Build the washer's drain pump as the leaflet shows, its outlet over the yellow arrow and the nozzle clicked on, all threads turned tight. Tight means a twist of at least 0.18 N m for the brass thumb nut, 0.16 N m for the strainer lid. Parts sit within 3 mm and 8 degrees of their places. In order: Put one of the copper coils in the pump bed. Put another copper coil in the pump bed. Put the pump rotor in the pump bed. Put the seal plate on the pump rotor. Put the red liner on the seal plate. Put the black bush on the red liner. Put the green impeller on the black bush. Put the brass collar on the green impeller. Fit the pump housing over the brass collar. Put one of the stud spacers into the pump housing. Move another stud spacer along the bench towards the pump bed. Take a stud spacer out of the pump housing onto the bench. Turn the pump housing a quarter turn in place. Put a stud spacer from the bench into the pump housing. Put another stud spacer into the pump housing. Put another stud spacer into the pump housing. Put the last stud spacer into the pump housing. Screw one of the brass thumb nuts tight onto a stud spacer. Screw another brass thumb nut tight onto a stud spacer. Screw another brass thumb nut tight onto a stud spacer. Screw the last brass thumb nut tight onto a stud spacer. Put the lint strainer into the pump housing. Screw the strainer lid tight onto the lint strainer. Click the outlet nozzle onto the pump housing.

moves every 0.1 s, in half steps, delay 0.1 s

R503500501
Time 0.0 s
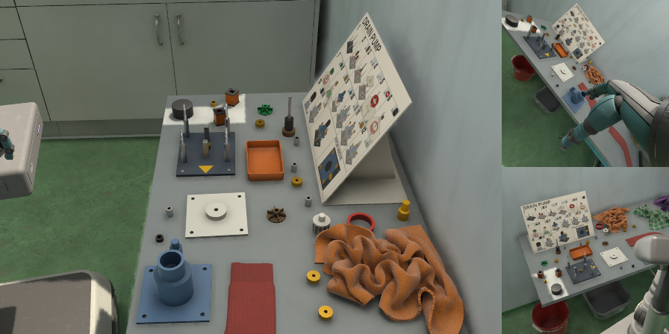C539 R392621407500600500598500521081t513490603i518589604m503590605e345575473

B502498499
B508492496
B517484493
B525475489
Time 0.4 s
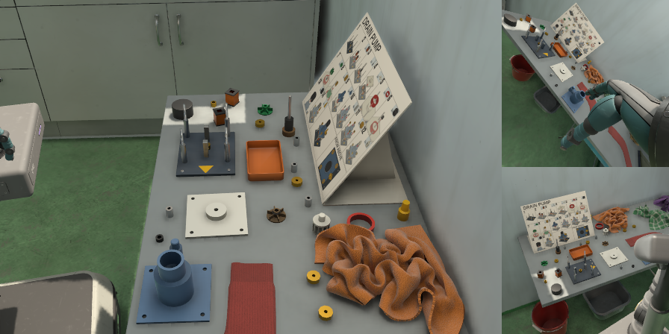C539 R393621406500600500598500520081t513490603i518589604m503590605e346575472

B532468486
B538462483
R501500497 B543457481
B547454479
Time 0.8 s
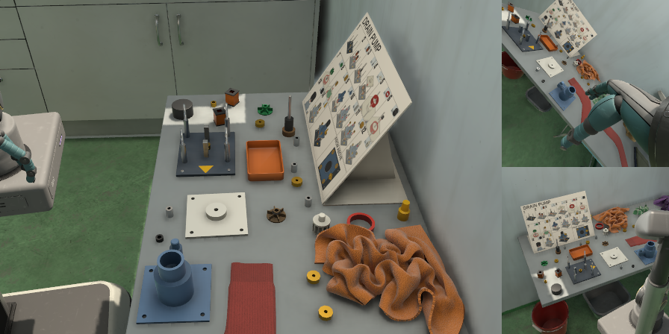C539 R407621392500600500599500516081t513490603i518589604m503590605e361575462

B549451478
B549451478
B548452478
B545454479
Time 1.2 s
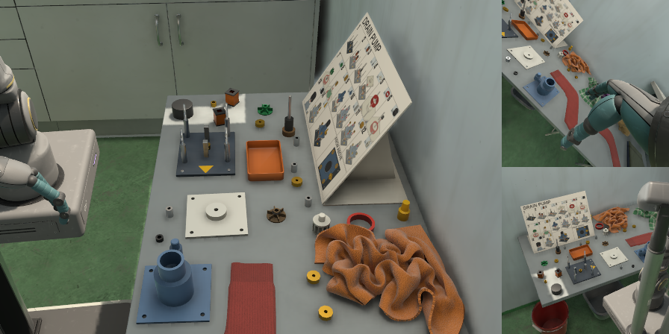C539 R425621371500600500600500510081t513490603i518589604m503590605e383575445

B542458481
B536464484
B530471487
B523478490
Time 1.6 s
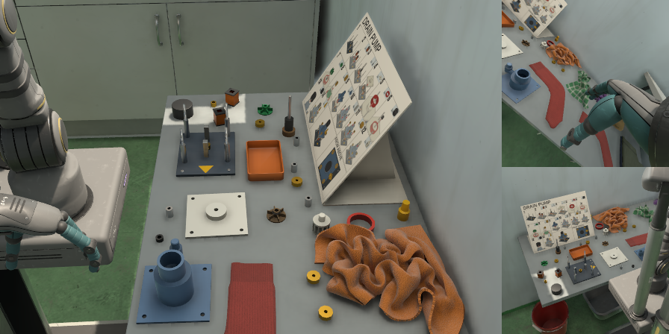C539 R438621353500600500600500505081t513490603i518589604m503590605e401575428

B515486494
B506494497
hold
hold
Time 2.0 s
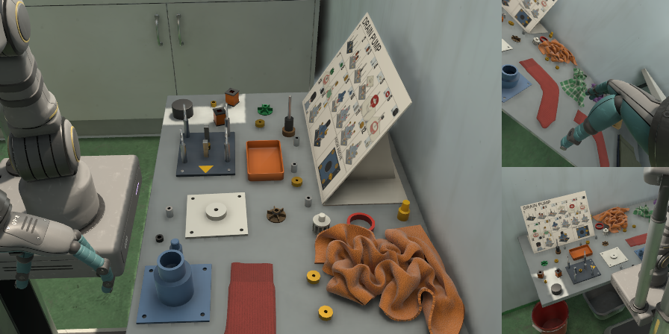C539 R442621347500600500600500503081t513490603i518589604m503590605e408575421

hold
hold
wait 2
R503502500
R503512500e500512500
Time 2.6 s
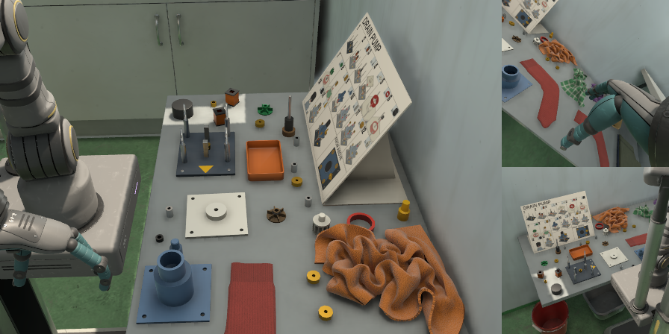C539 R442621348500600500600500503081t513490603i518589604m503590605e408575421

R503526500e500526500
R500542500e500542500
R500554500e500550500
R500564500e500554500
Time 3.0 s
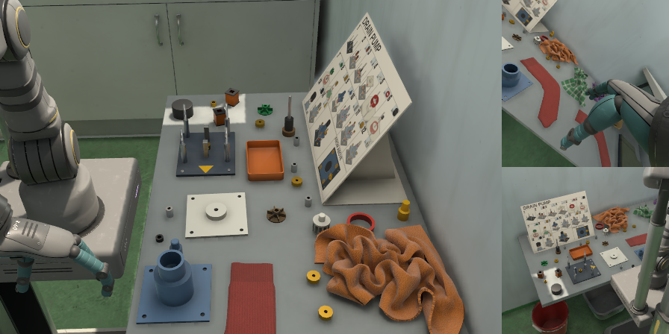C539 R442625348500600500600500503081t513490603i518589604m503590605e408578421

R503562500e500554500
R503556500e500554500
R503552500e500554500
R502552499e500554500
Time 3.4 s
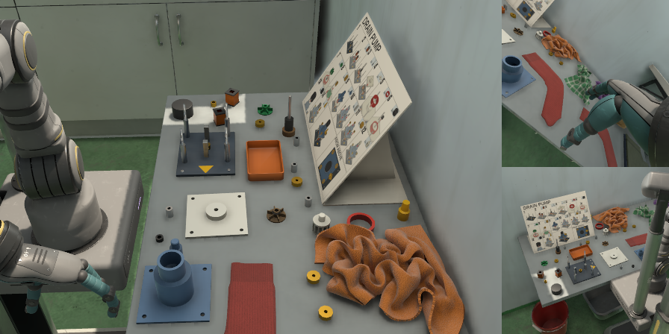C539 R442636348500600500600500503081t513490603i518589604m503590605e408587421

R502552499e500554500
R502554499e500554500
R503552500e500554500
R501552502e500554500
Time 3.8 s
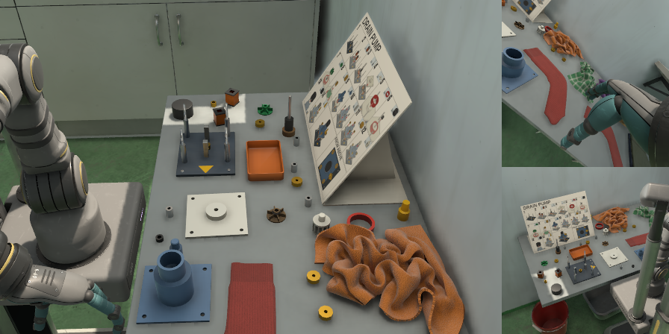C539 R442644348500600500600500503081t513490603i518589604m503590605e408597421

R501552502e500554500
R501552502e500554500
R503550500e500554500
R502542499e500554500
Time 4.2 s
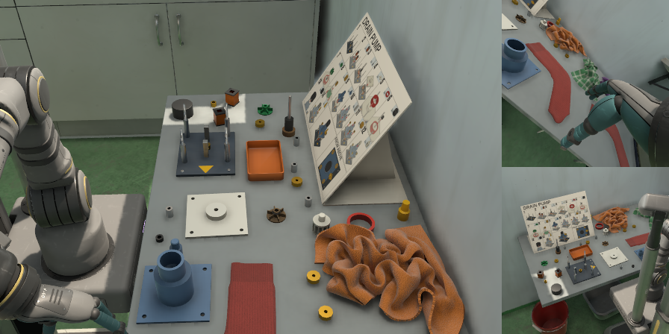C539 R442654348500600500600500503081t513490603i518589604m503590605e408606421

R502528499e500540500
hold
hold
hold
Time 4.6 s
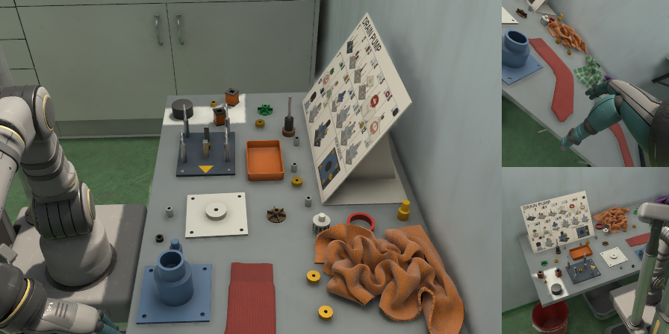C539 R442659348500600500600500503081t513490603i518589604m503590605e408613421

E501500
E514501
E540503
E575505
E608508
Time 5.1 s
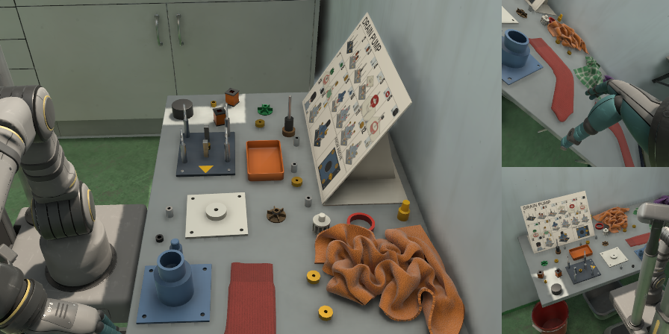C539 R442659348500600500600500503081t513490603i518589604m503590605e408613421

E632509
E645510
E644510
E629509
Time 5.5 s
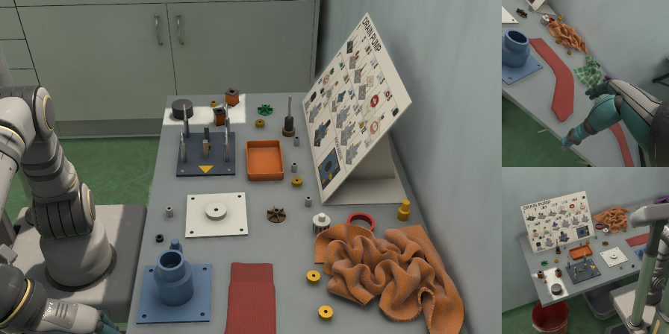C539 R442659348500600500600500503081t513490603i518589604m503590605e408613421

E602507
E565505
hold
hold
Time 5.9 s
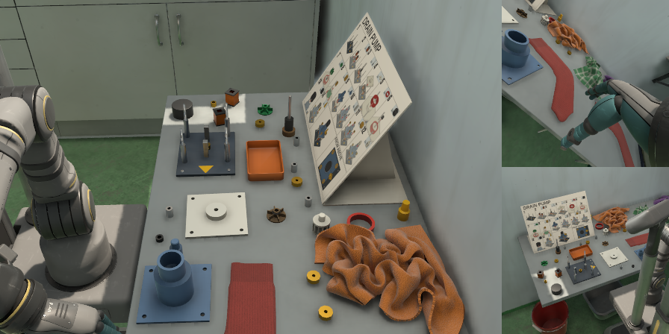C539 R442659348500600500600500503081t513490603i518589604m503590605e408613421

hold
hold
hold
hold
R515498517500496500500t500501501i500499501m500498500
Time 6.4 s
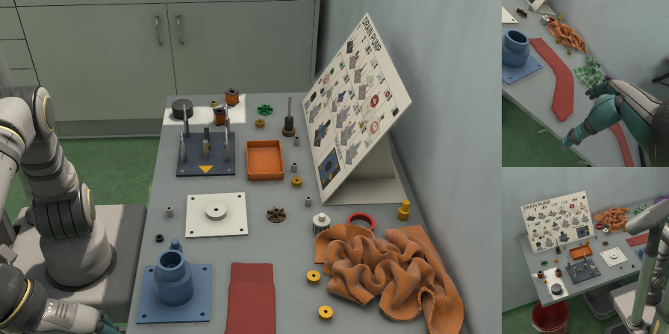C539 R442659348500600500600500503081t513490603i518589604m503590605e408613421

R529498535500490500500t500507501i500493501m500493500
R551496561500484500500t500511501i500488501m500488500
R566494582500478500500t500514501i500490500m500488500
R577492597500476500500t500512500i500494499m500488500
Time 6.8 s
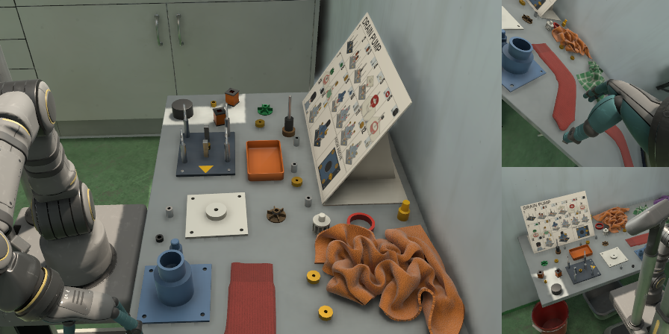C539 R447659354500600500600500509068t513498605i518578607m503580605e407612424

R583492606500474500500t500511500i500493499m500488500
R583492610500476500500t500505500i500491500m500495500
R584494613502474501500t500504500i500496500m500496500
R582494614502474501500t500499500m500499500
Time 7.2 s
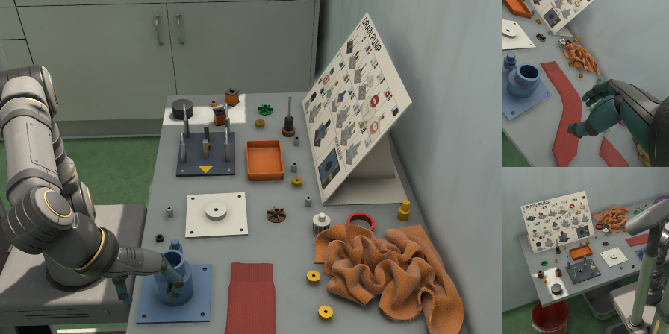C539 R461658372500600500597500523047t513510605i518569606m503569605e406612434

R579494615502474501500t500511499i500494499m500495499
R576494618500474500500t500501500i500498500m500499500
R575494620501472498500t501510498i500493499m500496499
R572496621501470498500t500497500i500501500m500501500
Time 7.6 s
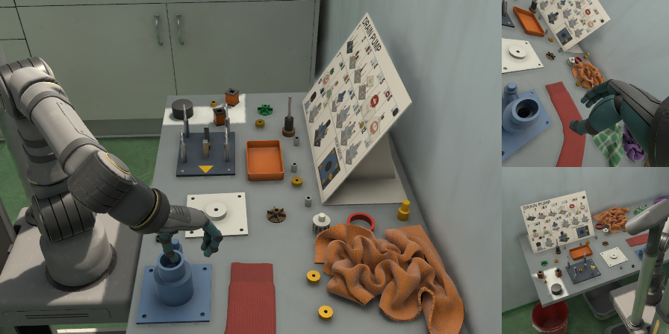C539 R474657392499600500593501538038t513515604i518565605m504566605e404612440

R568496622501470498500i500502500
R563496622500470500500e502500512
R560496625502470501500e505500509
R557496628502468501500
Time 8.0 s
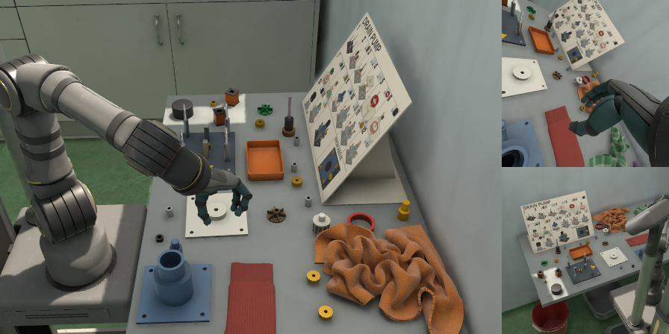C539 R485656412500600499584501554041t513513604i518566605m503566605e403612443

R552496630503468499500
R545498630501466498500
R540498632501466498500
R533500634500464500500
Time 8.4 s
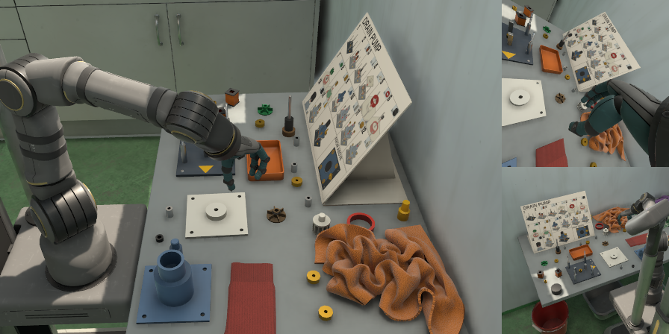C539 R494655434500600500573500569042t513512604i518566605m503567605e404612442

R526500635502462501500
R518502638502462501500
R510502637503462499500
R500502640501460498500
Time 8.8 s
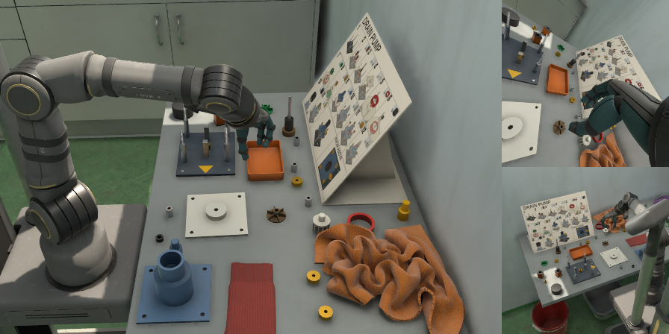C539 R498656458499600499556501583042t513512604i518566605m503567605e408612439

R491504636501460498500
R480504636500458500500
R470506635502460501500
R462506633502462501500
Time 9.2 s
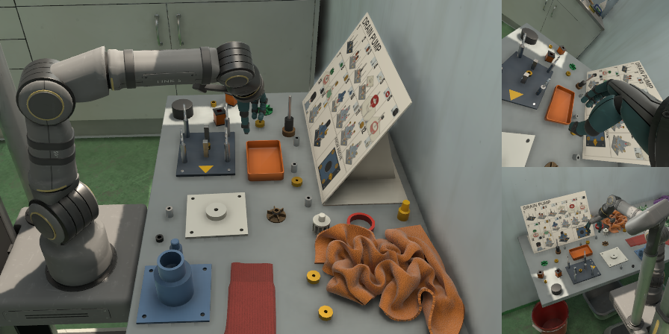C539 R496656481500600499535501594042t513512604i518566605m503567605e414612437

R458508632503466499500
R455508630503468499500
R455508629503470499500e560516500
R455508629502470501500
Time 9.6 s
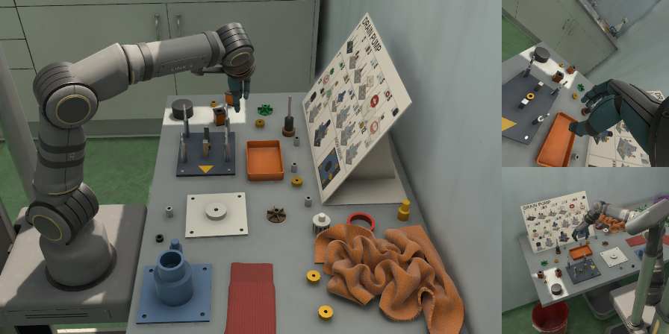C539 R489658504500600500515500599042t513512604i518566605m503567605e421613436

R455508629502470501500
R455510630500470500500
R454516628500470500500
R458540617500466500500
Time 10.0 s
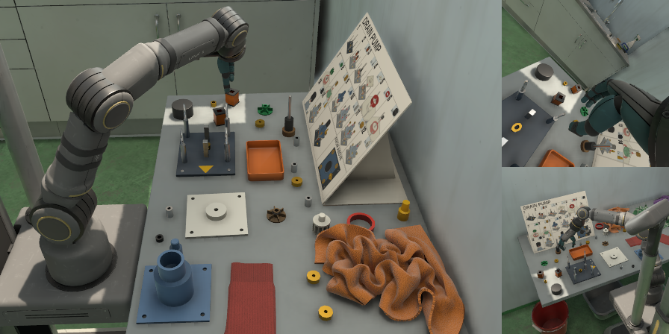C539 R481659526500600499497501600042t513512604i518566605m503567605e434618439

R465568598503464499500
R476594566503466499500
R488602536503470499500
R495590513502476501500
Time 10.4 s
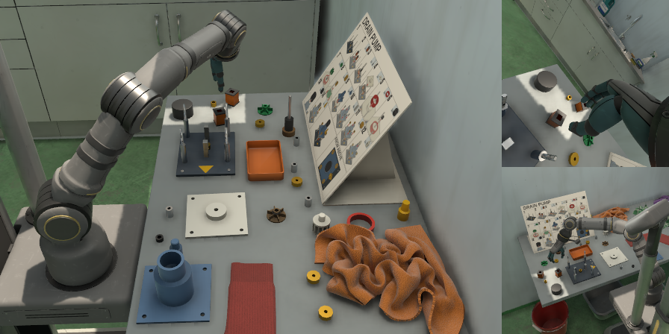C539 R476671542500600499477501597042t513512604i518566605m503567605e444626449

R499572502500482500500
R501546498
R499528497
R501514498
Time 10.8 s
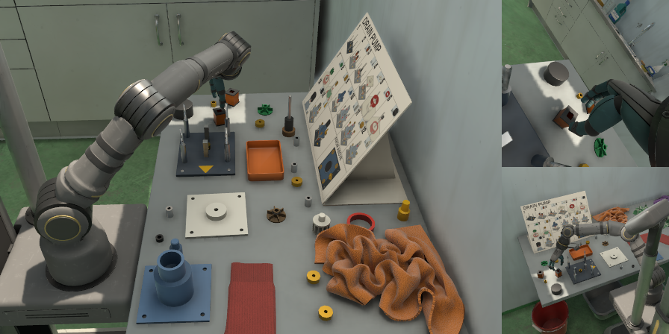C539 R475683543500600499468501595042t513512604i518566605m503567605e449630451

R501506498
hold
R501500498
hold
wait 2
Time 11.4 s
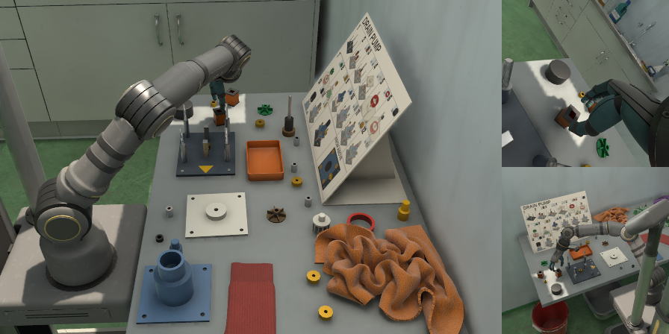C539 R476685543500600499468501595042t513512604i518566605m503567605e449631451

hold
R500498496
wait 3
R501510498
R499522497
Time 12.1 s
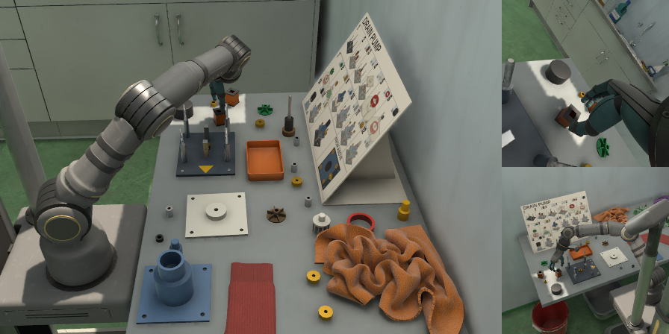C539 R475685543500600500468500595042t513512604i518566605m503567605e449631451

R499532497
R499534497t500503500i500497500m500498500
R501530498t500509500i500492500m500492500
R501526498t500511500i500489500m500489500
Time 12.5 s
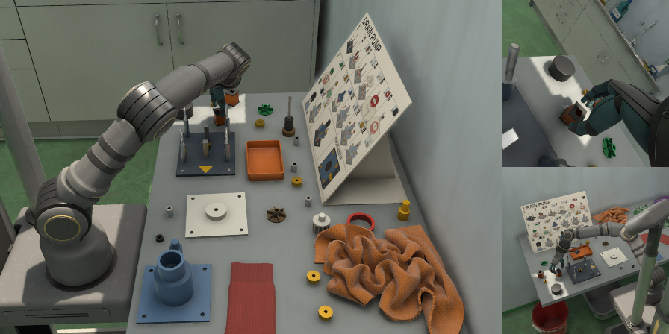C539 R475690543500600499468501595039t513514604i518565605m504565605e450631450

R501516498t500504500i500498500m500499500
Rt500505499i500498499m500501500
Rt501508498i500497499
Rt501510497i500493498m500496499
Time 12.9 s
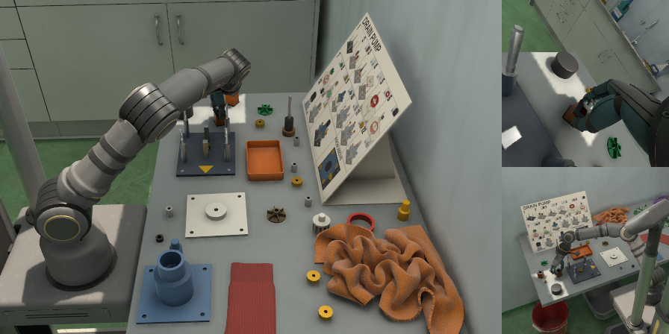C539 R475693543500600499468501595026t513521604i518559605m503561605e451632450

Rt501508498i500493499
hold
hold
R501480498
R500460496t500508498
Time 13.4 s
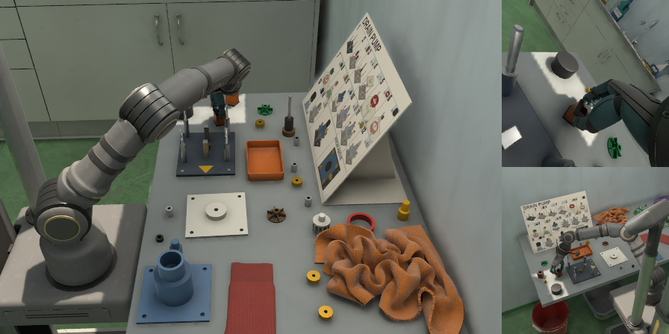C539 R475693543500600500468501595023t513523604i518558605m503559605e451632450

R496434483502504501500
R490418466502510501500
R481416439500522500500
R474426414500532500500
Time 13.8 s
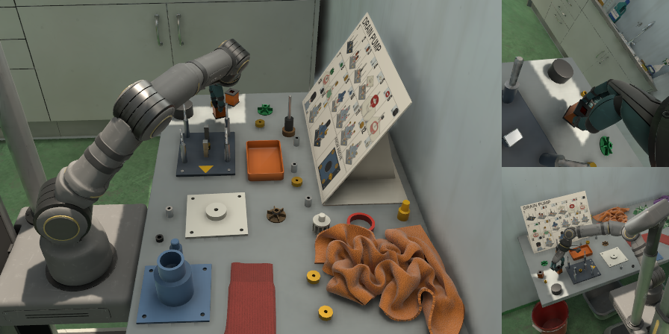C539 R475684541500600500470500595023t512523604i518558605m503559605e448629448

R468448401500536500500
R470468402500536500500t501508498i499493498
R476490424497528501500
R485506451497520501500
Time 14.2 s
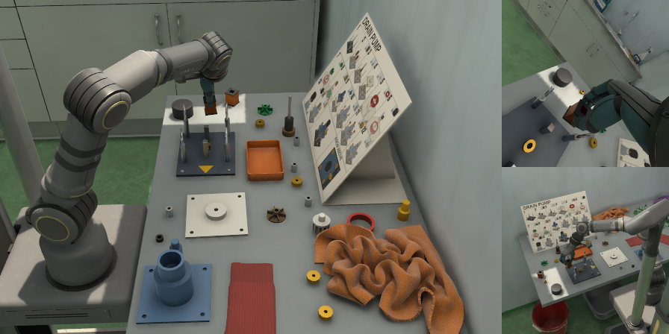C539 R470674526501600501488499599023t512523604i518558605m503559605e430616437

R493514474499512502500
R498514488
R501510496
R501508498
